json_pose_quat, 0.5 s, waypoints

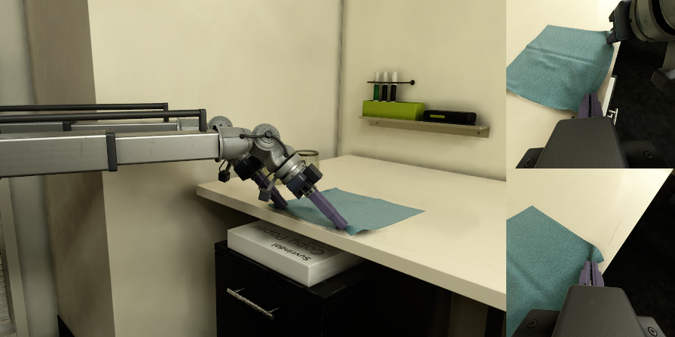R 848 -600 757, 39 -60 -70, -84 -54 0, 2. L 848 -420 757, 28 -66 -70, -92 -39 0, 2. Camera 149 -1140 1068, 63 74 -22, 76 -65 0
{"right": {"position": [0.848, -0.600, 0.757], "rotation": [0.184, 0.809, -0.443, 0.340], "gripper": 0.002}, "left": {"position": [0.848, -0.420, 0.757], "rotation": [0.214, 0.768, -0.510, 0.322], "gripper": 0.002}}

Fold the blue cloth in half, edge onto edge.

{"right": {"position": [0.805, -0.547, 0.773], "rotation": [0.204, 0.794, -0.434, 0.375], "gripper": 0.005}, "left": {"position": [0.805, -0.371, 0.773], "rotation": [0.235, 0.754, -0.500, 0.356], "gripper": 0.005}}
